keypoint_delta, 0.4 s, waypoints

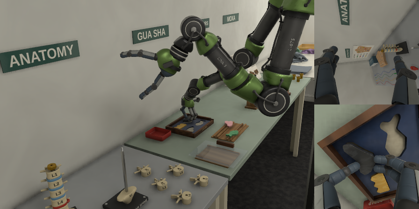R 153 694 1652, 0 100 0, 52 0 -85, 28, tips 0 -23 129, 12 23 131, -12 22 131. L -86 218 914, -95 32 3, 32 95 0, 126, tips 0 75 145, 12 -74 147, -12 -74 147. Base. Camera 722, -2 33 94, 100 6 0

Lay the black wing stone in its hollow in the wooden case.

R500506499508500488493500513t500511494i500492497m500493497 L500500499 B500500500
